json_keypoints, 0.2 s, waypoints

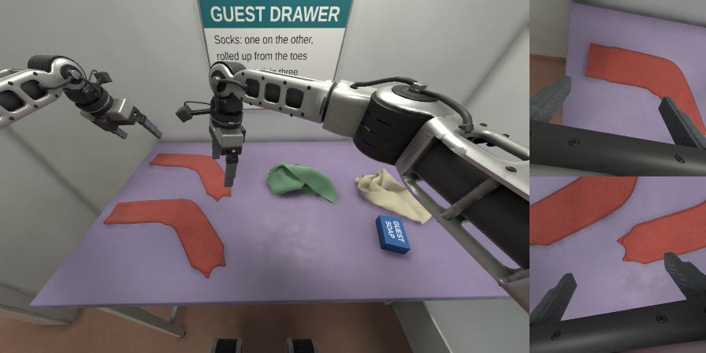R 481 112 947, -9 22 -97, 90 43 1, 110. L 612 383 970, 44 -12 -89, -11 -99 8, 110. Base. Head 0 43. Camera 123 0 1248, 73 0 -68, 0 -100 0
{"right": {"points": [492.6, 86.2, 1063.2, 422.8, 83.9, 945.9, 540.0, 140.2, 947.2]}, "left": {"points": [559.7, 397.5, 1077.0, 605.1, 318.7, 975.2, 619.4, 447.5, 964.9]}, "base": [0.0, 0.0, 0.000], "head": [0.000, 0.750]}

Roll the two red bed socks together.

{"right": {"points": [494.2, 95.8, 1063.6, 431.8, 88.3, 942.5, 547.7, 146.7, 948.8]}, "left": {"points": [560.0, 397.7, 1077.2, 605.3, 318.8, 975.4, 619.6, 447.6, 965.0]}, "base": [0.1, 0.0, 0.000]}
